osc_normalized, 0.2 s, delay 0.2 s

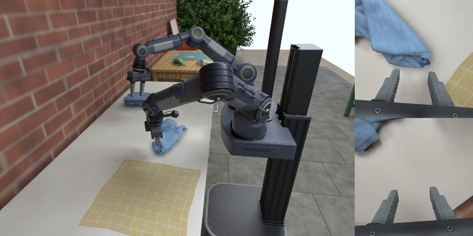R 623 2 1019, 14 16 -98, 50 84 21, 50. L 466 225 897, 9 -38 -92, -29 87 -39, 45. Base. Camera 212 1088 1457, 16 -88 -46, -99 -17 -3

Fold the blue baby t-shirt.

[0.002, -0.003, 0.001, 0.000, 0.000, 0.000, 0.09, 0.000, -0.057, 0.041, 0.028, 0.088, 0.335, 0.19, 0.000, 0.000, 0.000]
